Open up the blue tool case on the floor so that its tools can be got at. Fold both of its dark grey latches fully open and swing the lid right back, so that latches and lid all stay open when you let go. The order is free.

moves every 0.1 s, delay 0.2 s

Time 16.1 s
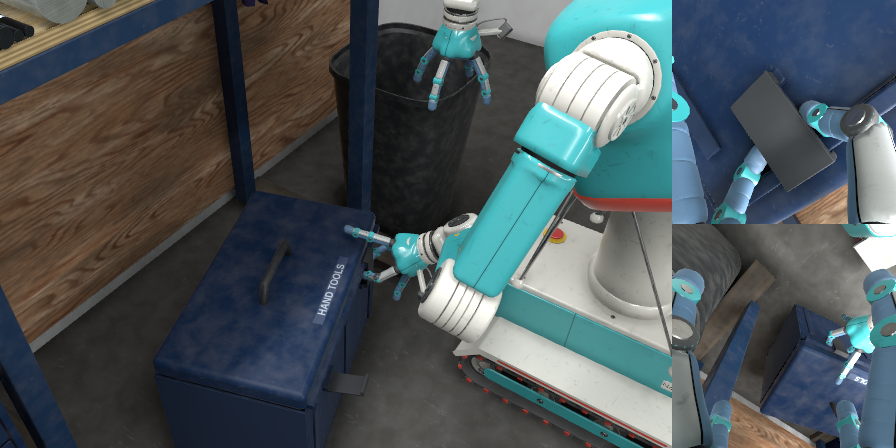C541 R552662531501600500443500418126t500427623i572500623m500572623r428500623e587617594 L514736488421557522473500404033t500525624i593500612m500478624r405500609e542676411

L500498501t500473483i496500503m500532477r505500504
Lt500473485i497500502m500532478r504500503
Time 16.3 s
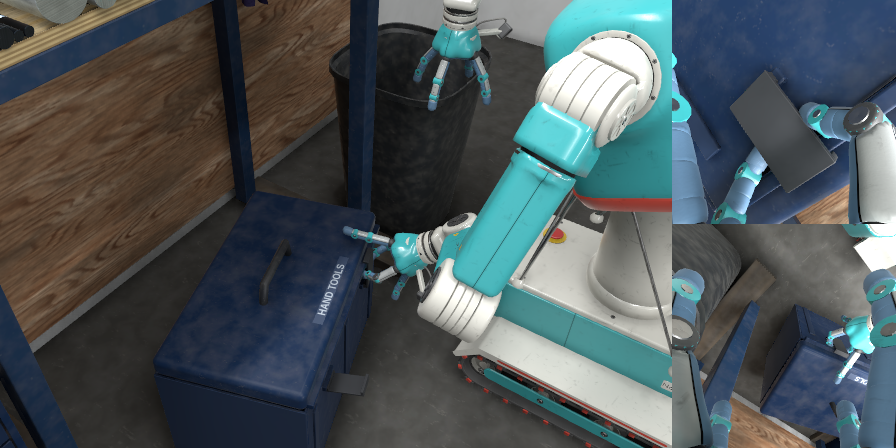C541 R552662531501600500443500418126t500427623i572500623m500572623r428500623e587617594 L514736487421557521474500404029t500522622i590500614m500480621r409500613e541676412

Lt500488495i498500501m500513493r503500502
Lm500512494
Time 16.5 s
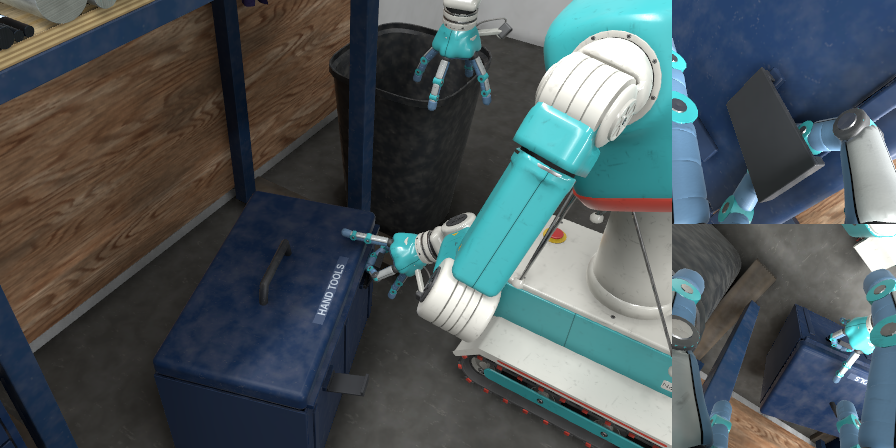C541 R552662531501600500443500418126t500427623i572500623m500572623r428500623e587617594 L514736488421557522474500404000t500506613i587500616m500498611r412500616e541676412

Lt500489494i501500499m500514492r501500500
Lt500511507i515500488m500486510r487500489
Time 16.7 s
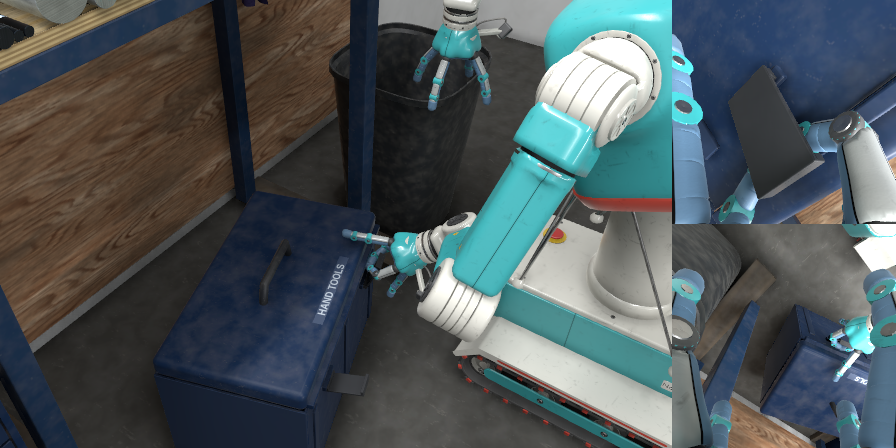C541 R552662531501600500443500418126t500427623i572500623m500572623r428500623e587617594 L514736488421557522473500404000t500505616i583500619m500497613r415500618e541676412

Li514500489
L502499499t500510505i514500489r486500489
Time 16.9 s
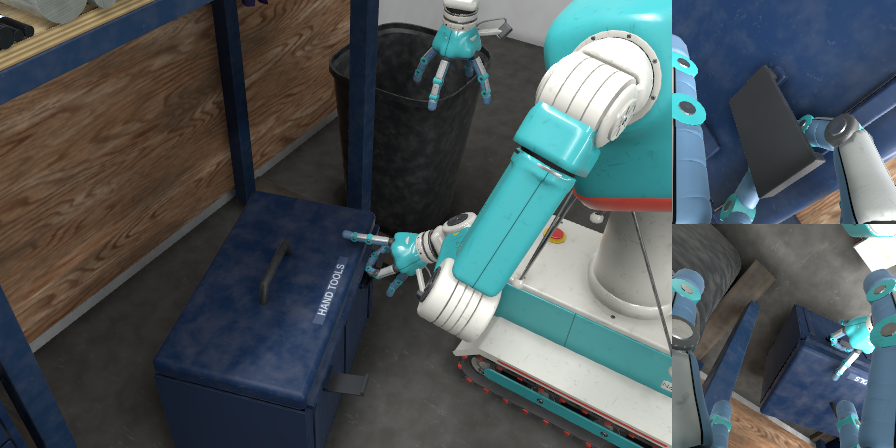C541 R552662531501600500443500418126t500427623i572500623m500572623r428500623e587617594 L514736488421557522473500404000t500506617i582500620m500498614r417500619e541676412

L508500498
L514502496
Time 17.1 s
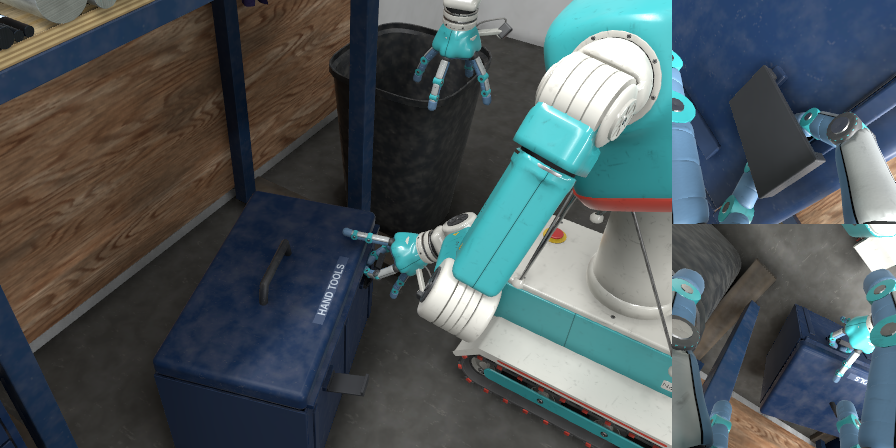C541 R552662531501600500443500418126t500427623i572500623m500572623r428500623e587617594 L514736488421557522473500404015t500515623i592500613m500486622r408500612e542676412

L517505496i503500497r498500498
L516509496
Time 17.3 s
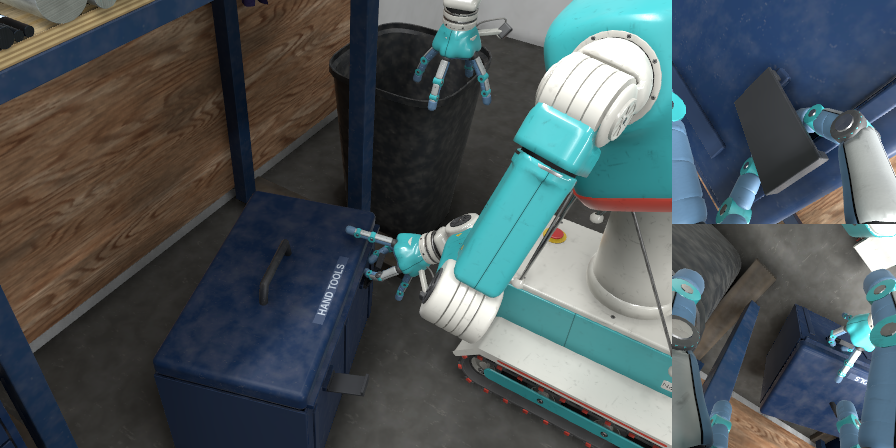C541 R552662531501600500443500418126t500427623i572500623m500572623r428500623e587617594 L516736487421557522473500404018t500516623i595500610m500484623r404500609e542676411

L514512496t500499499
L512514497i502500498
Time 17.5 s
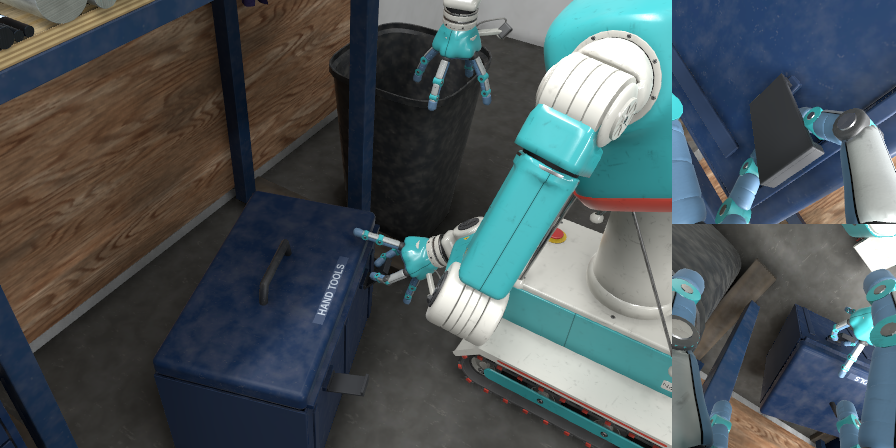C541 R552662531501600500443500418126t500427623i572500623m500572623r428500623e587617594 L520739486421557522473500404020t500517624i595500610m500484623r404500608e545678411

L508512498
L505509499i503500497
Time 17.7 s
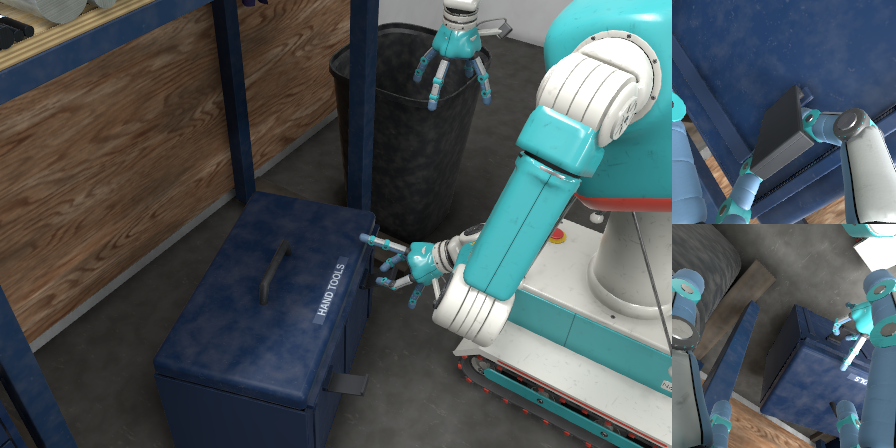C541 R552662531501600500443500418126t500427623i572500623m500572623r428500623e587617594 L523742485421557522473500404020t500517623i594500610m500484623r404500608e548679412

L502504499m500499500
hold
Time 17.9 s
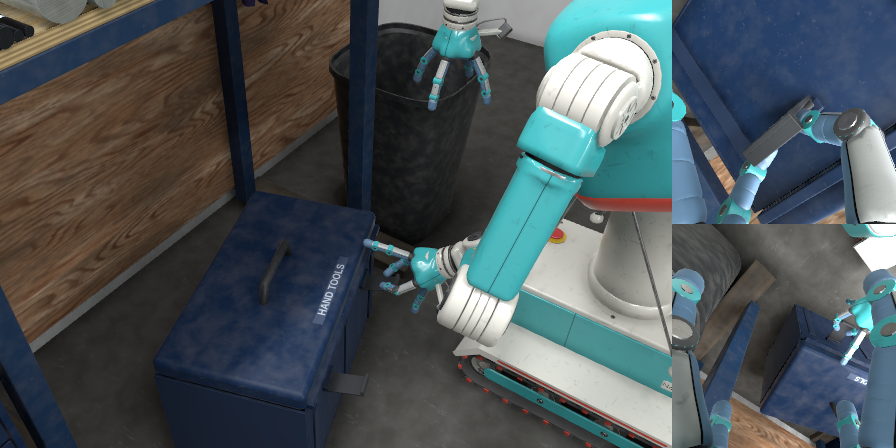C541 R552662531501600500443500418126t500427623i572500623m500572623r428500623e587617594 L524744485420556522474500404019t500517623i594500610m500484623r403500608e549679412

L501503499499501499500
hold
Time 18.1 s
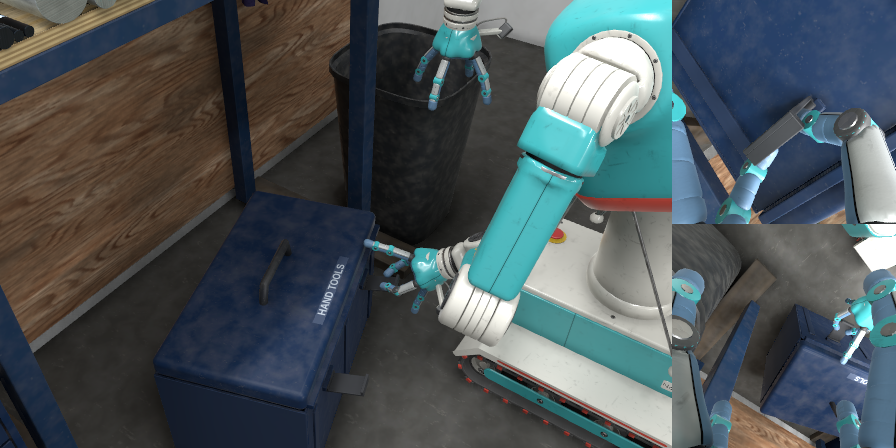C541 R552662531501600500443500418126t500427623i572500623m500572623r428500623e587617594 L524744485420556522474500404019t500516623i594500610m500484623r403500608e549679412

Lt500500501m500498501
L502500498t500508501m500491501
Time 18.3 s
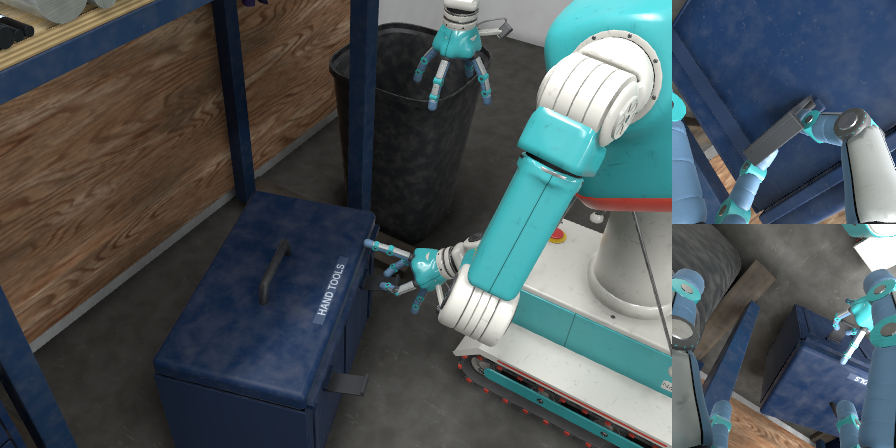C541 R552662531501600500443500418126t500427623i572500623m500572623r428500623e587617594 L524744485420556522473500404019t500516623i594500610m500484622r403500608e549679412

L503491498t500518500m500480500
L504482497501499498500t500530499m500468499
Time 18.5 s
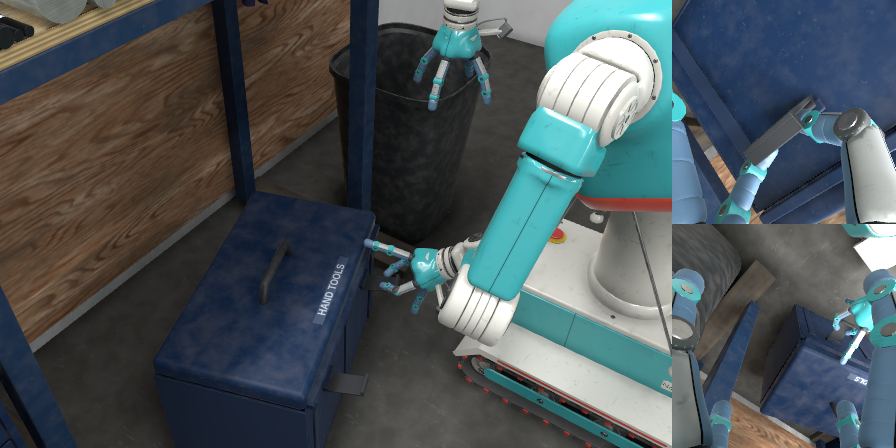C541 R552662531501600500443500418126t500427623i572500623m500572623r428500623e587617594 L524744485420556522473500404019t500516623i594500610m500484622r403500608e549679412

L502478496505496498500t500527499m500472499e497495490
L502480492509493498500t500514500m500484500e499495487
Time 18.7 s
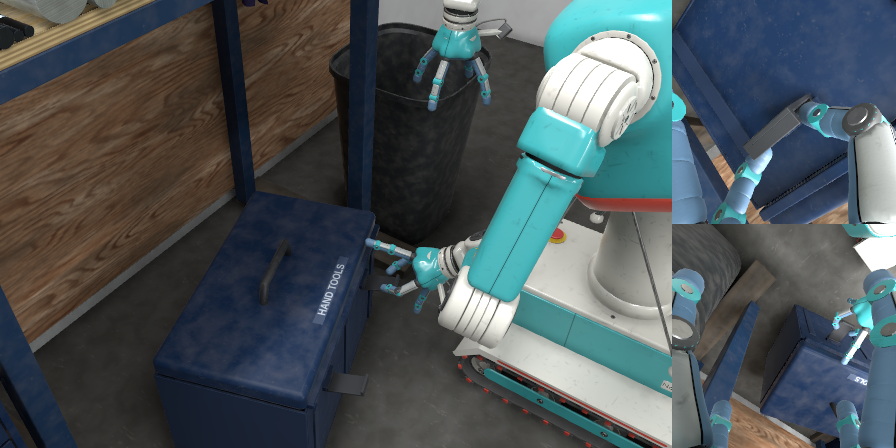C541 R552662531501600500443500418126t500427623i572500623m500572623r428500623e587617594 L525740485421557522473501404050t500533623i594500610m500469623r403500608e548679410

L499481487512491497500t500504500m500495500
L496482482514490497500
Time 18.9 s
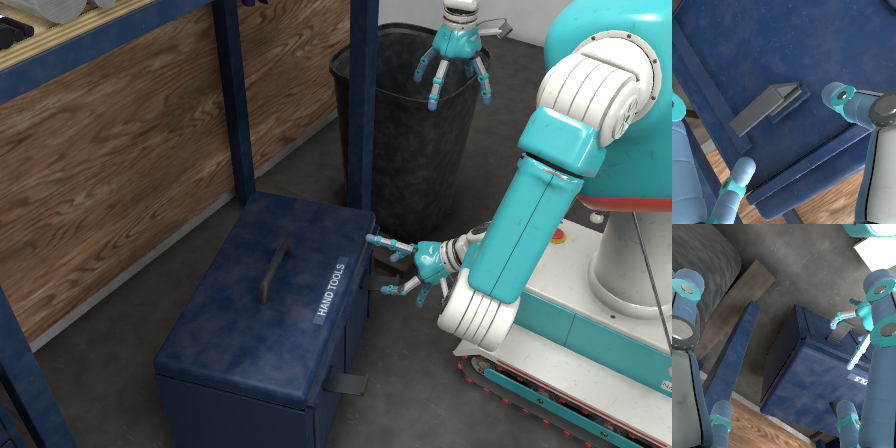C541 R552662531501600500443500418126t500427623i572500623m500572623r428500623e587617594 L525736483421558522478507403080t500547623i594500610m500454622r403500608e548678408

L493485478515490497500t500499500
L492488477515490496500
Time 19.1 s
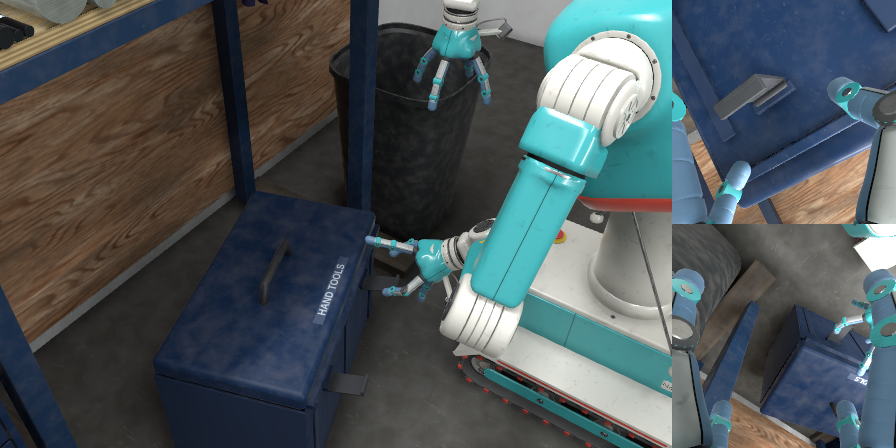C541 R552662531501600500443500418126t500427623i572500623m500572623r428500623e587617594 L525733481421558522484514402080t500547623i594500610m500453623r403500608e548677406

L490489477515490496500
L489491477515489496500
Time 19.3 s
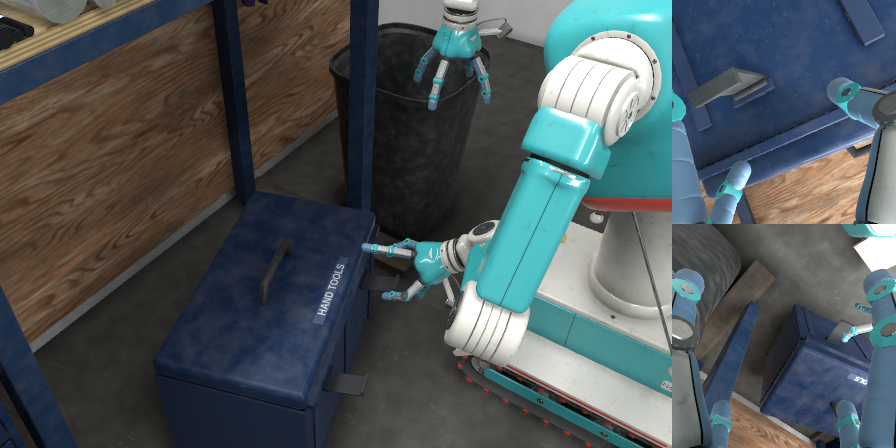C541 R552662531501600500443500418126t500427623i572500623m500572623r428500623e587617594 L523731476421557522492526404079t500546623i594500610m500454623r403500608e549675400

L488492477514489496500e499486479
L486493477514490497500e498485481
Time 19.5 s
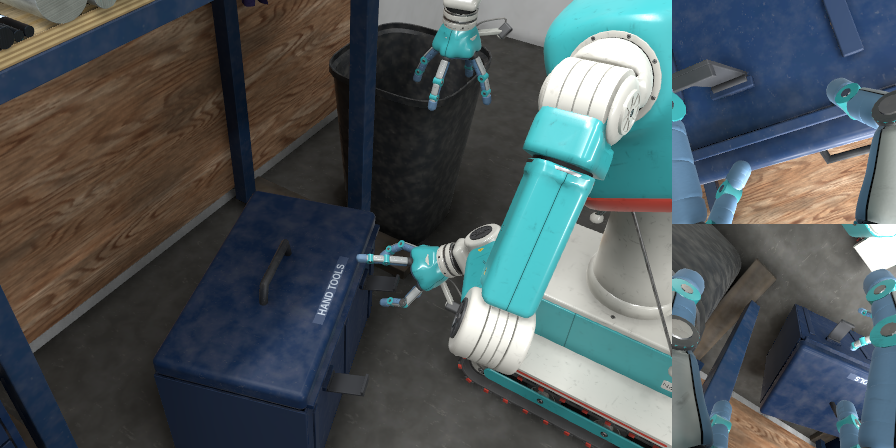C541 R552662531501600500443500418126t500427623i572500623m500572623r428500623e587617594 L520728470421558522502539408079t500546623i594500610m500454623r403500608e550670392

L485495478515490497500e499485481
L484496479515490496500
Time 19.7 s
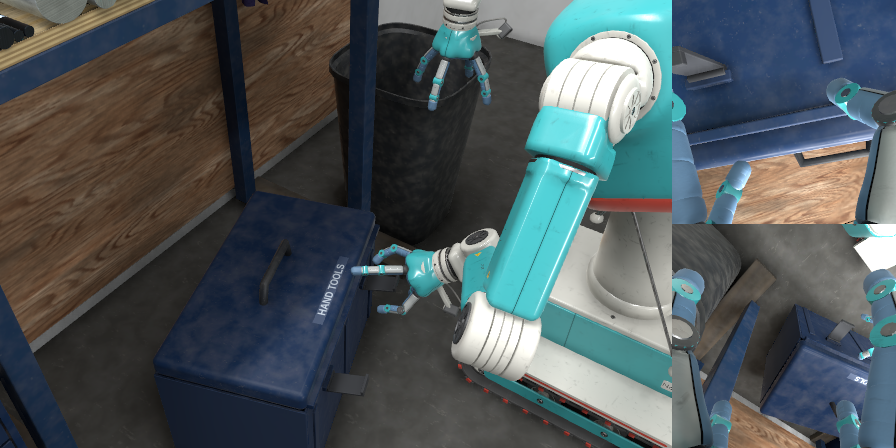C541 R552662531501600500443500418126t500427623i572500623m500572623r428500623e587617594 L517727465421557522511548413079t500546623i594500610m500454623r403500608e549667388

L482497481514490496500
L481498484513490496500
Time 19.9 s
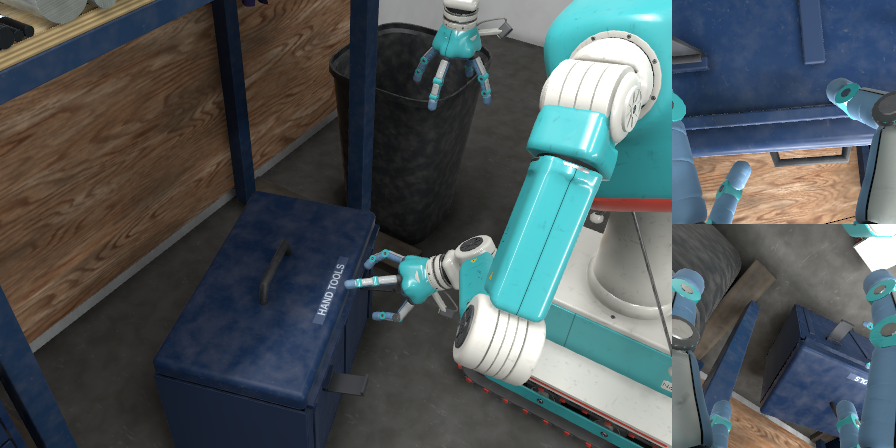C541 R552662531501600500443500418126t500427623i572500623m500572623r428500623e587617594 L514727461421557522519557420079t500546623i594500610m500454623r403500608e549664384

L483500489511491497500
L486500495509494498500
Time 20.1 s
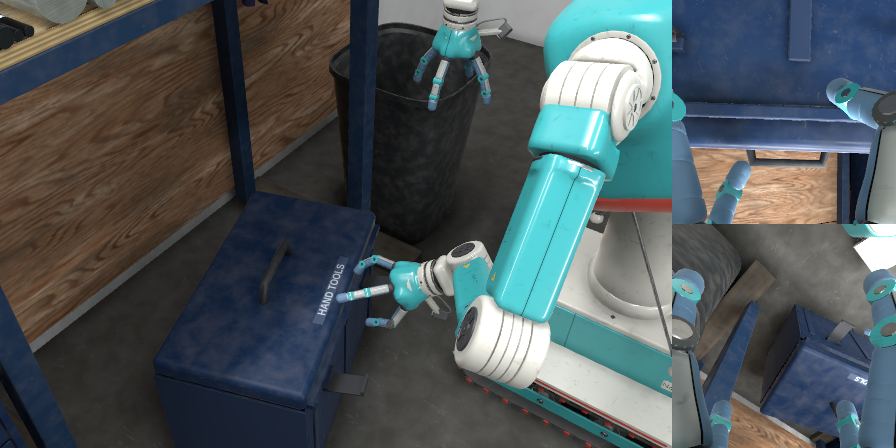C541 R552662531501600500443500418126t500427623i572500623m500572623r428500623e587617594 L510726457421558522526564428079t500546623i594500610m500454623r403500608e549662381

L492500498505497499500
hold
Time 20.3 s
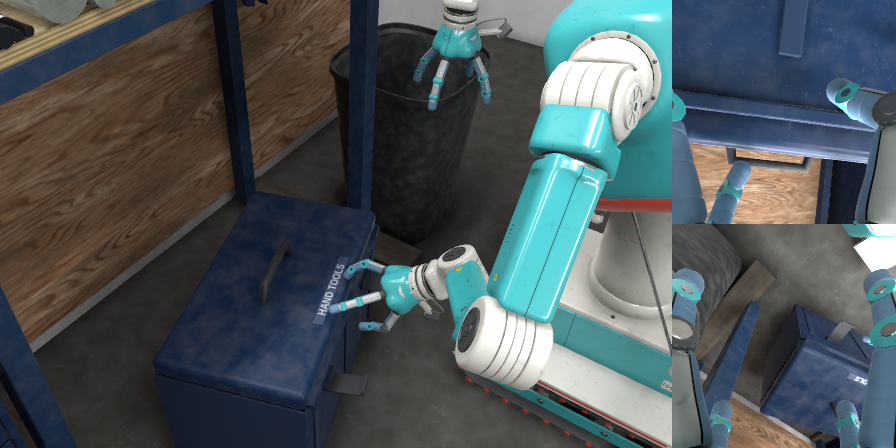C541 R552662531501600500443500418126t500427623i572500623m500572623r428500623e587617594 L506727456421557522531568434079t500546623i594500610m500454623r403500608e549661381

hold
hold
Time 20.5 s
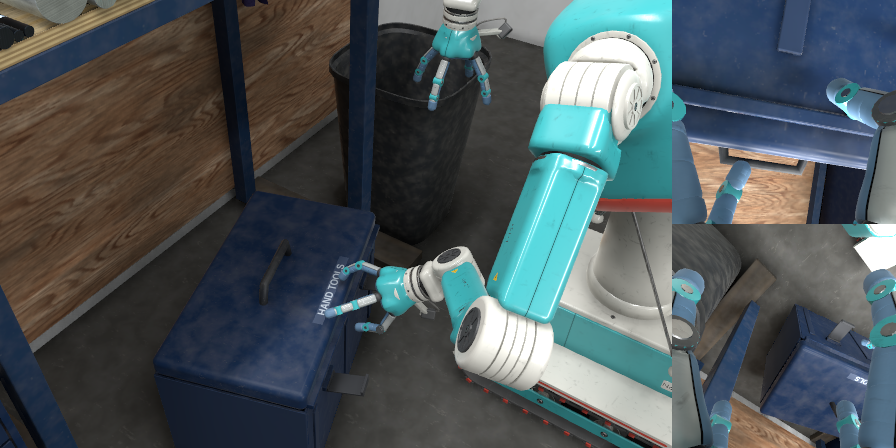C541 R552662531501600500443500418126t500427623i572500623m500572623r428500623e587617594 L506727456421557522532569435079t500546623i594500610m500454623r403500608e549661381

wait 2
L501499501
hold
L501499500
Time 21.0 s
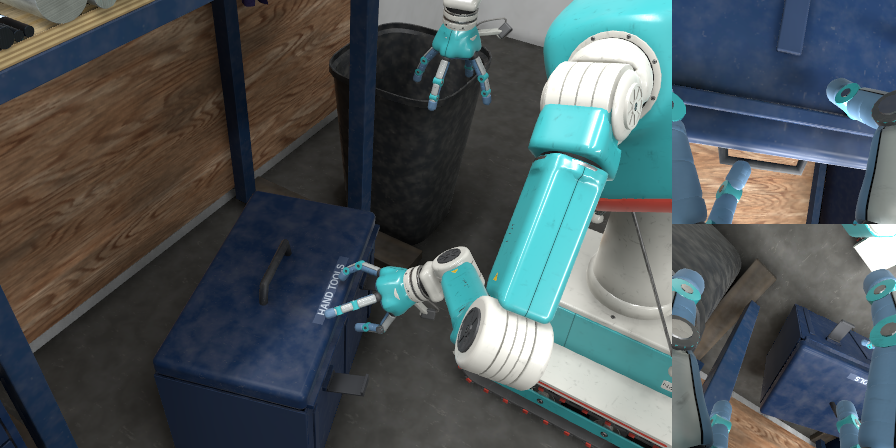C541 R552662531501600500443500418126t500427623i572500623m500572623r428500623e587617594 L506727456421557522532569435079t500546623i594500610m500454623r403500608e549661381

hold
hold
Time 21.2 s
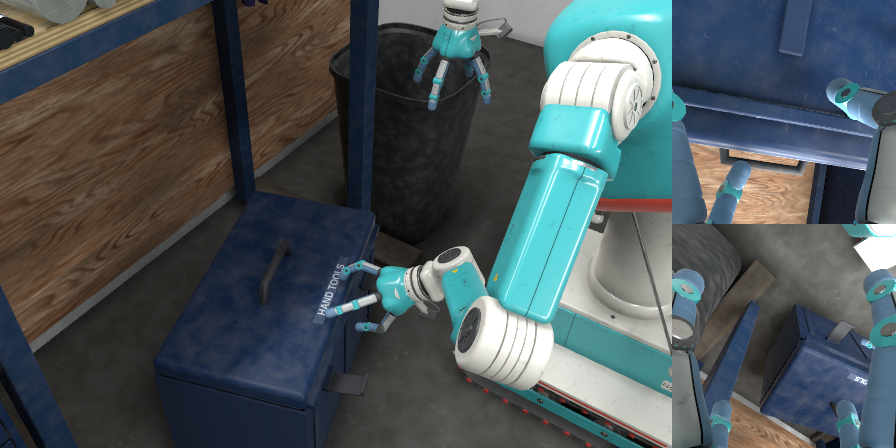C541 R552662531501600500443500418126t500427623i572500623m500572623r428500623e587617594 L506727456421557522532569435079t500546623i594500610m500454623r403500608e549661381

L493501501
L486503503
L486502503
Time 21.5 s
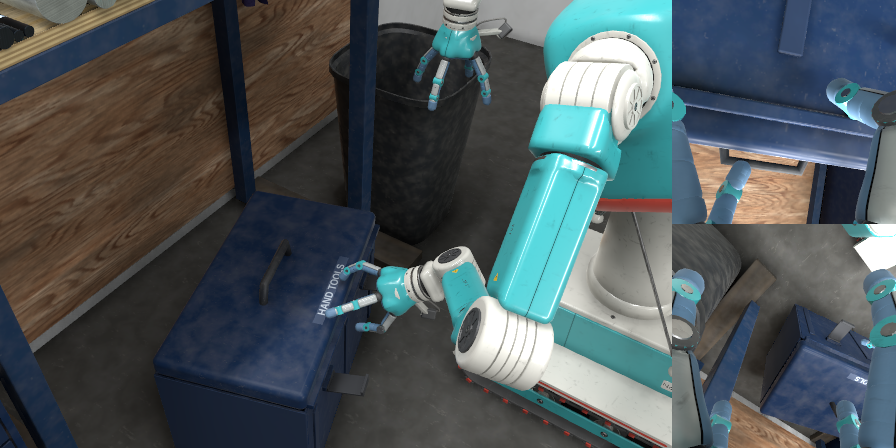C541 R552662531501600500443500418126t500427623i572500623m500572623r428500623e587617594 L506727456421558522532569435079t500546623i594500610m500454623r403500608e549661381

L491500502
L494499501
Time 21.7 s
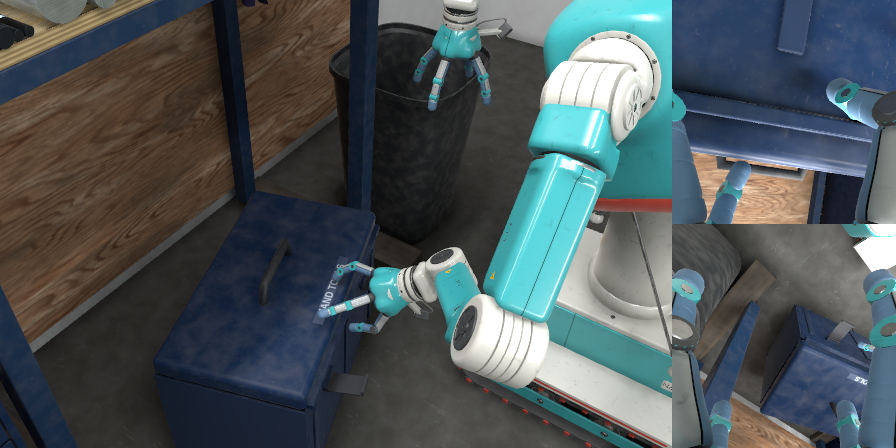C541 R552662531501600500443500418126t500427623i572500623m500572623r428500623e587617594 L502728457421557522532569435079t500546623i594500610m500454623r403500608e547662382

L496497501
L499492501e495496500
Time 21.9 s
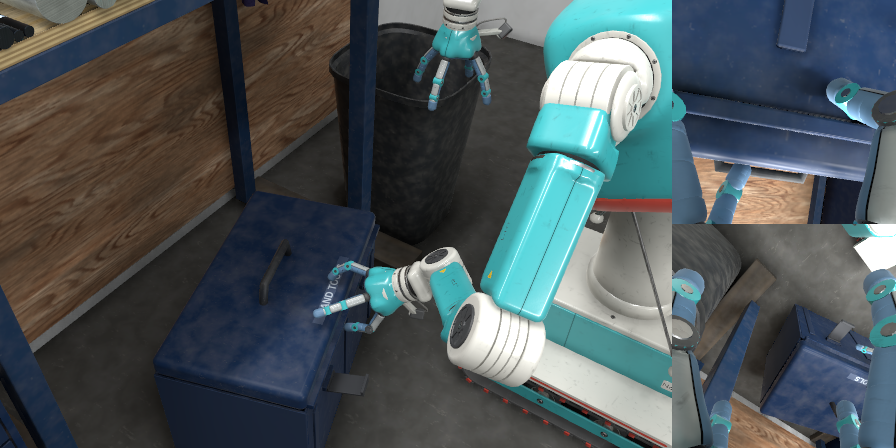C541 R552662531501600500443500418126t500427623i572500623m500572623r428500623e587617594 L500728457421557522532569435079t500546623i594500610m500454623r403500608e547662383

L501487500e495494498
L500484500e496493496
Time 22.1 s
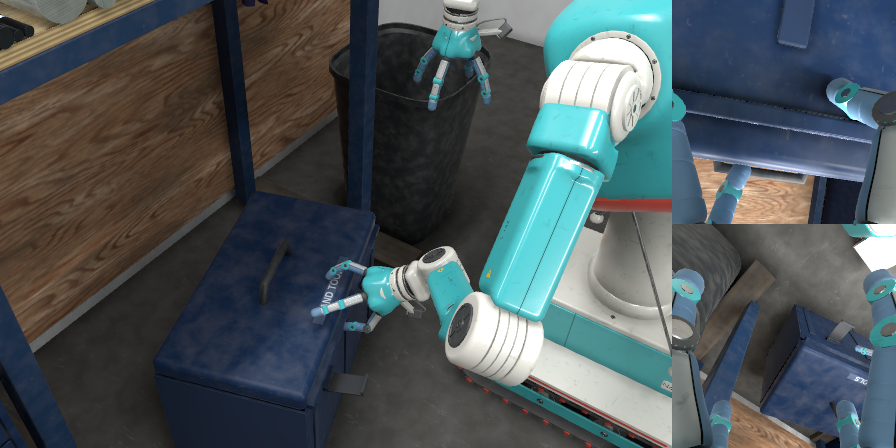C541 R552662531501600500443500418126t500427623i572500623m500572623r428500623e587617594 L500727457421557522532569435079t500546623i594500610m500454623r403500608e546661383

L499481500e496493495
L496476500t500497500e493491496
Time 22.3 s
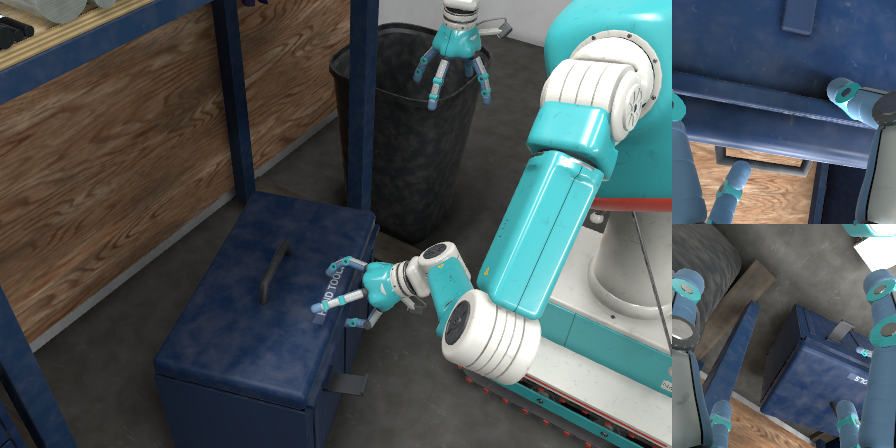C541 R552662531501600500443500418126t500427623i572500623m500572623r428500623e587617594 L500725457421558522532569435080t500547623i594500610m500454623r403500608e545660382

L491472501e489488496
L486465503t500495500e484484497
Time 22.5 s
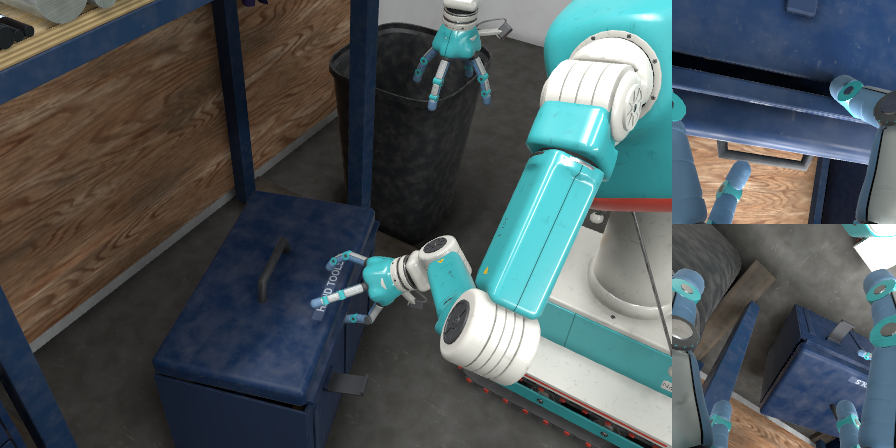C541 R552662531501600500443500418126t500427623i572500623m500572623r428500623e587617594 L500720458421558522532569435082t500549623i594500610m500454623r403500608e544658381

L481459505e480481498
L478456506t500494500e477478499
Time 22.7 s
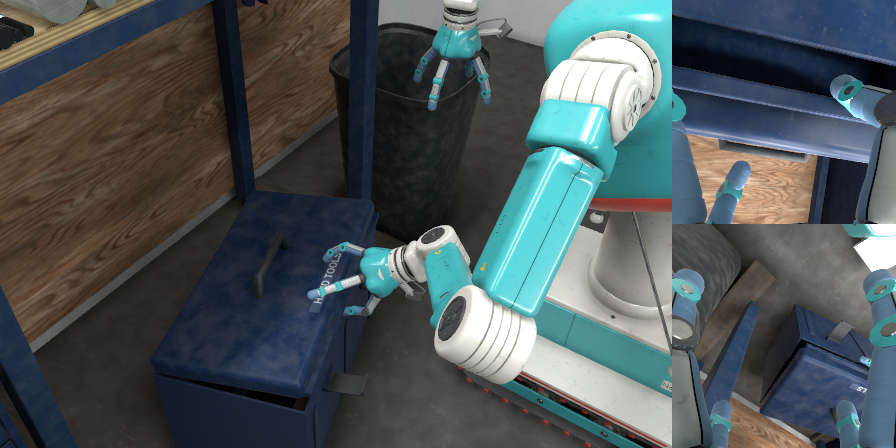C541 R552662531501600500443500418126t500427623i572500623m500572623r428500623e587617594 L497714458422558522532569435082t500549623i594500610m500454623r403500608e541654380

L476456506499500500500t500494500e475476501
L470455508498500496500t500494500
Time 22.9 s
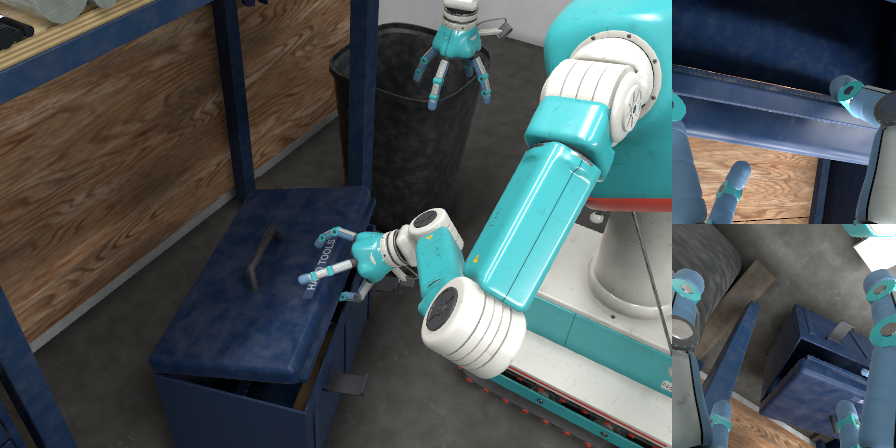C541 R552662531501600500443500418126t500427623i572500623m500572623r428500623e587617594 L494705459422558522532568435081t500548623i594500610m500454623r403500608e536650379

L466457509498500492500t500495500
L463459510497500490500i502500499
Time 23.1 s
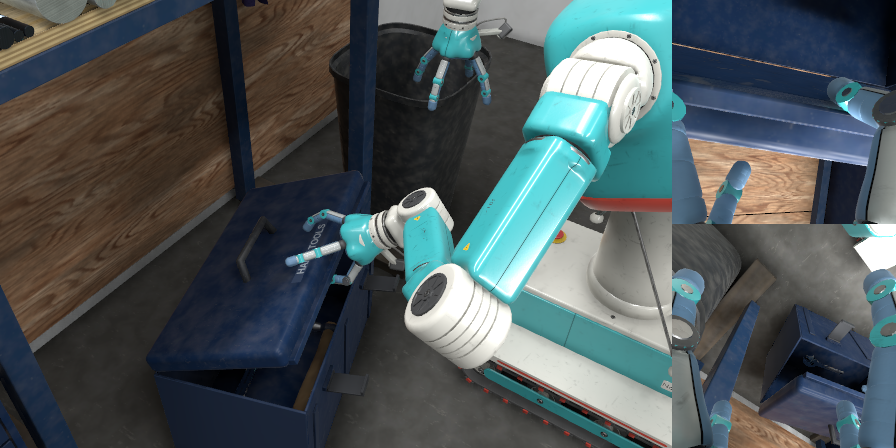C541 R552662531501600500443500418126t500427623i572500623m500572623r428500623e587617594 L488696461423560521534567434079t500546623i595500610m500454623r403500608e530644380

L461463511497500490500
L458467511497500490500i502500498
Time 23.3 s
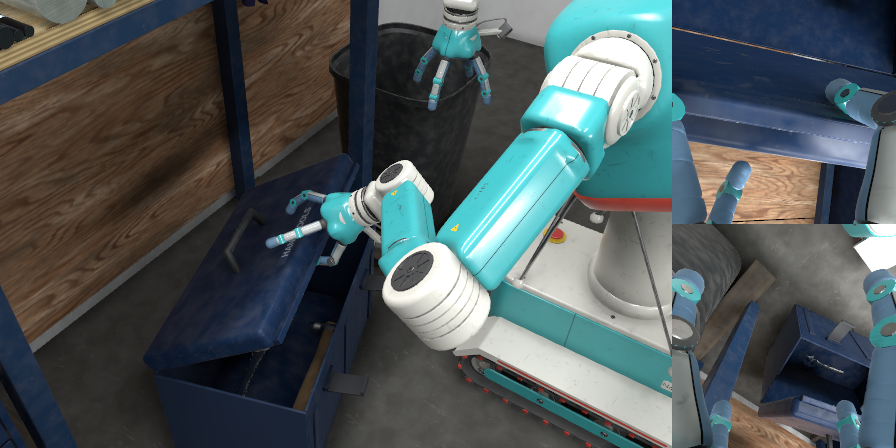C541 R552662531501600500443500418126t500427623i572500623m500572623r428500623e587617594 L482690462427565520538564433078t500545623i595500610m500454623r403500608e527640381

L456470512497500489500i501500499
L454474512498500489500
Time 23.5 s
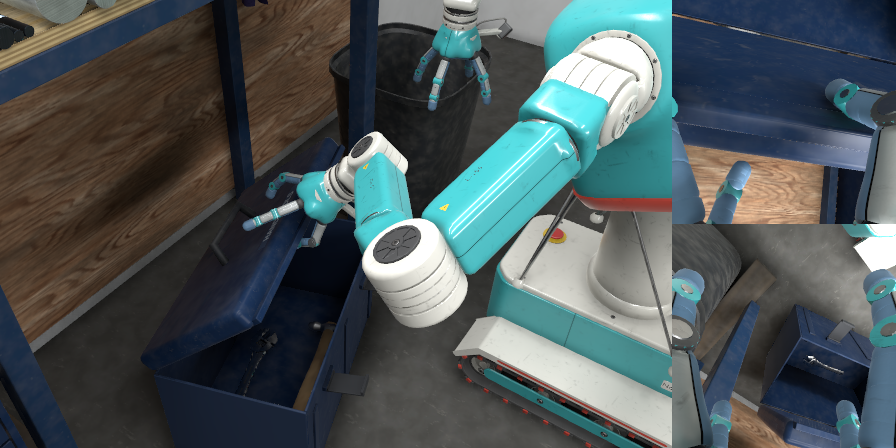C541 R552662531501600500443500418126t500427623i572500623m500572623r428500623e587617594 L472682465433572518543558431078t500545623i596500609m500454623r403500608e518631385

L453479513498500490500
L454485512498500490500
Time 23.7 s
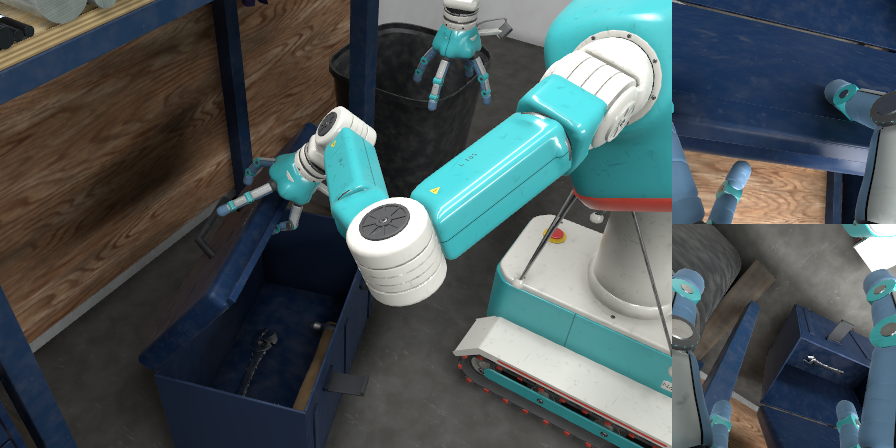C541 R552662531501600500443500418126t500427623i572500623m500572623r428500623e587617594 L465678467438576517547554430078t500545623i596500608m500454623r403500608e516629387

L457489512497500490500
L460493511497500491500t500499501
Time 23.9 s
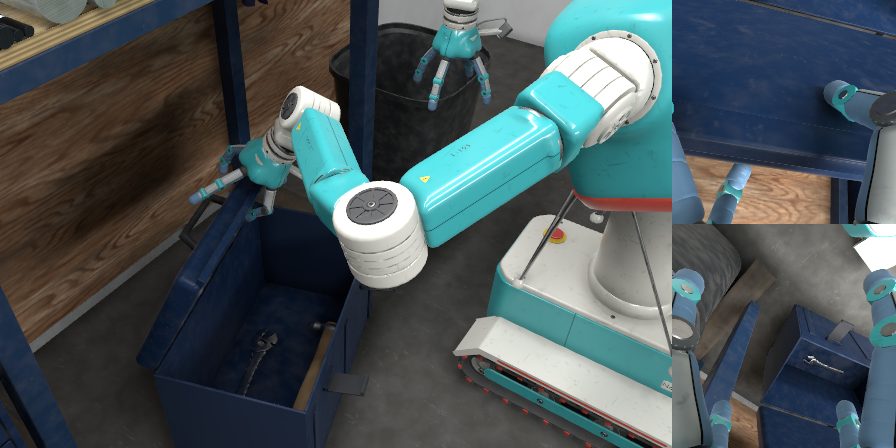C541 R552662531501600500443500418126t500427623i572500623m500572623r428500623e587617594 L453674470445582515552548429077t500544623i596500608m500454623r403500608e509627395

L463497510498500492500
L467500509498500493500t500500501
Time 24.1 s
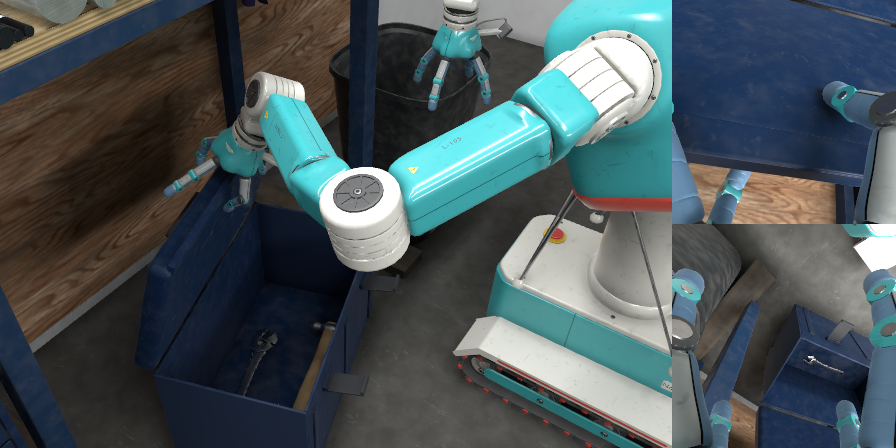C541 R552662531501600500443500418126t500427623i572500623m500572623r428500623e587617594 L444672473451586513555542428076t500543623i596500608m500454623r403500608e505628403

L471501508498500494500t500501500
L474502507499500495500
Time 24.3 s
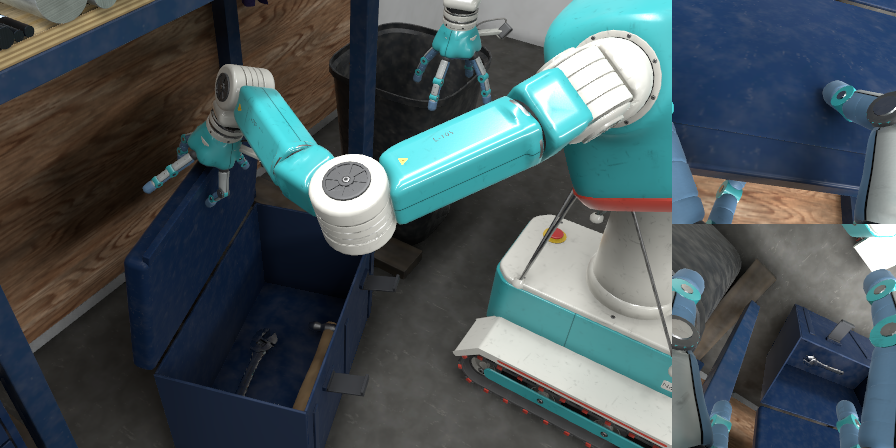C541 R552662531501600500443500418126t500427623i572500623m500572623r428500623e587617594 L437673475456589512557538427076t500543624i596500608m500454623r403500608e502629410

L478503505499500495500t500501499
L482503504499500496500t500501499
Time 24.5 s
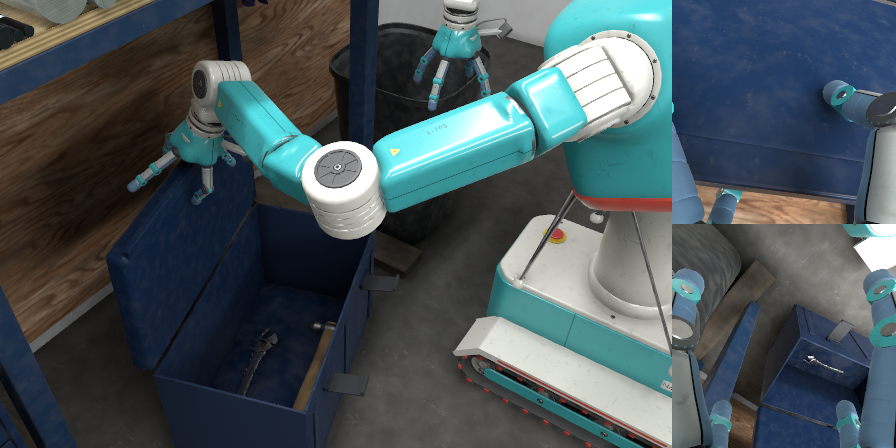C541 R552662531501600500443500418126t500427623i572500623m500572623r428500623e587617594 L431673477460591511559535427077t500544624i596500608m500454623r403500608e500629417

L486502504499500497500
L490501502499500498500t500501500
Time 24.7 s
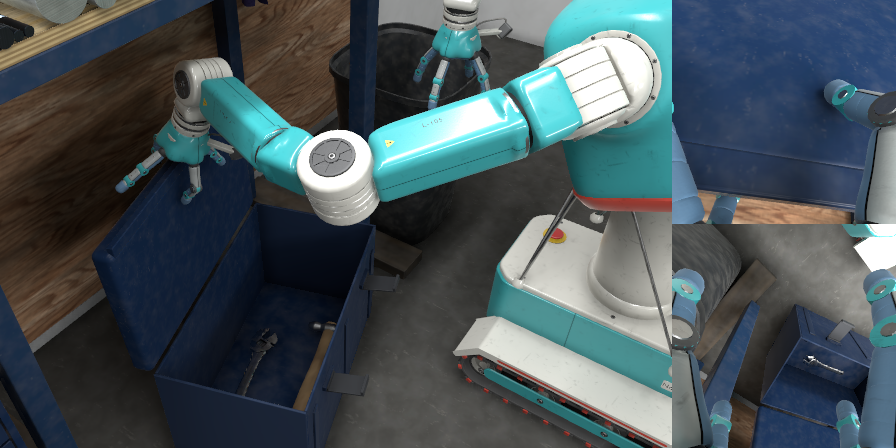C541 R552662531501600500443500418126t500427623i572500623m500572623r428500623e587617594 L427674478463592511560532427078t500545623i596500608m500454623r403500608e499628422

L494500501499500499500
L497500501
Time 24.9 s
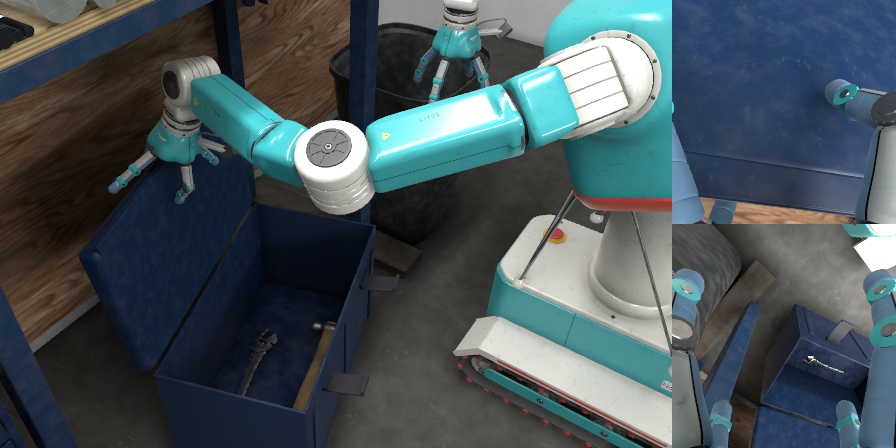C541 R552662531501600500443500418126t500427623i572500623m500572623r428500623e587617594 L425675478465593510560530426078t500545623i596500608m500453623r403500608e498628426

L499499500500500500500
hold
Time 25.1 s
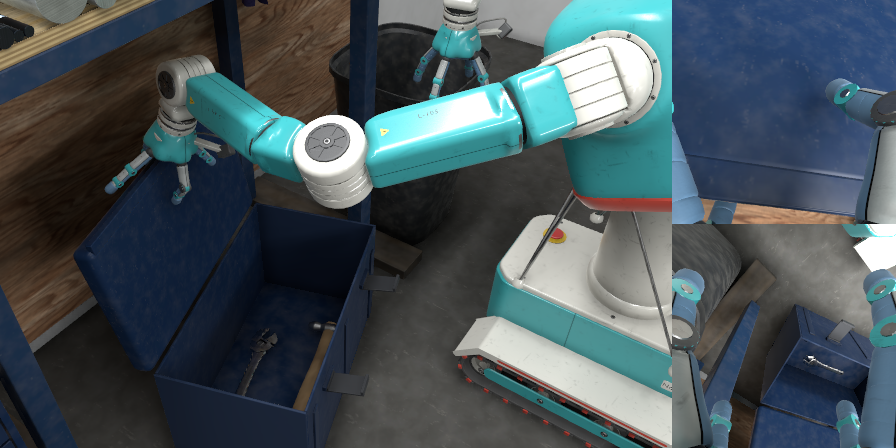C541 R552662531501600500443500418126t500427623i572500623m500572623r428500623e587617594 L424675479466593509561530426079t500546623i596500608m500454623r403500608e498628428

hold
L501498500
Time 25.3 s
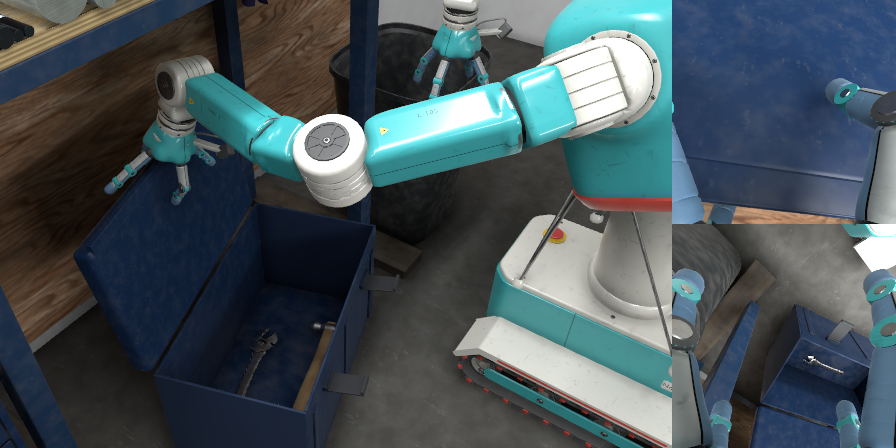C541 R552662531501600500443500418126t500427623i572500623m500572623r428500623e587617594 L424675479466593510561530426079t500546623i596500608m500454623r403500608e498628428

L501497500
L500491500501500502500
L500484499501500505500
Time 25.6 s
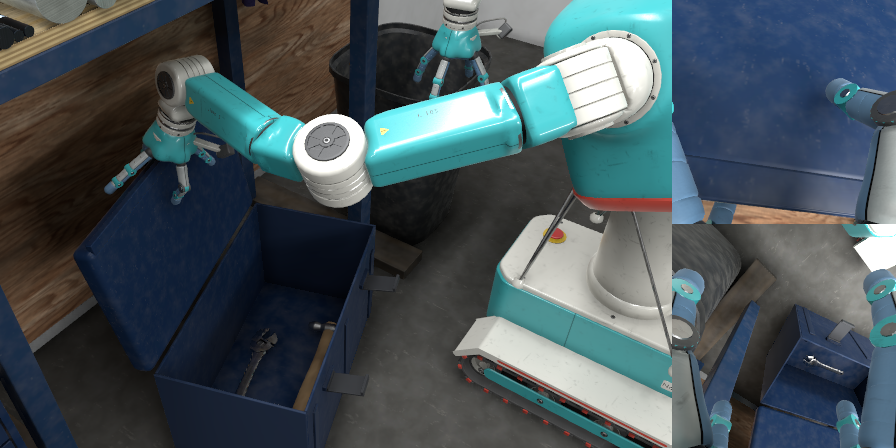C541 R552662531501600500443500418126t500427623i572500623m500572623r428500623e587617594 L424675479466593510561530426079t500546623i596500608m500454623r403500608e498628428

L503479498502499510500
L508478497504500514500
